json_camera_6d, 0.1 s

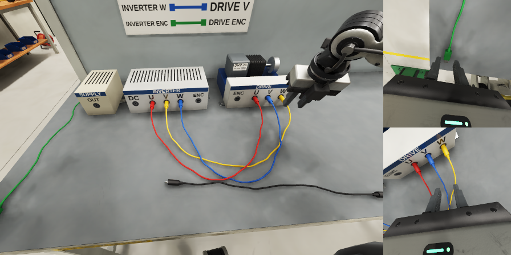R 302 -74 464, 7 41 91, 98 13 -13, 31. L -436 164 317, 1 83 56, 100 -2 2, 31. Base. Head -11 46. Camera 388, 0 -70 -72
{"right": {"position": [0.302, -0.074, 0.464], "rotation": [0.167, -0.904, 0.393, 0.984, 0.126, -0.129], "gripper": 0.031}, "left": {"position": [-0.436, 0.164, 0.317], "rotation": [-0.026, -0.563, 0.826, 1.000, -0.020, 0.018], "gripper": 0.031}, "base": [0.000, 0.000, 0.000], "head": [-0.191, 0.802]}

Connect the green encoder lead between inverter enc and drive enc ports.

{"right": {"position": [0.302, -0.074, 0.464], "rotation": [0.167, -0.904, 0.394, 0.984, 0.125, -0.129], "gripper": 0.031}, "left": {"position": [-0.436, 0.176, 0.332], "rotation": [-0.036, -0.562, 0.826, 0.999, -0.027, 0.025], "gripper": 0.031}, "base": [0.000, 0.000, 0.000], "head": [-0.191, 0.802]}
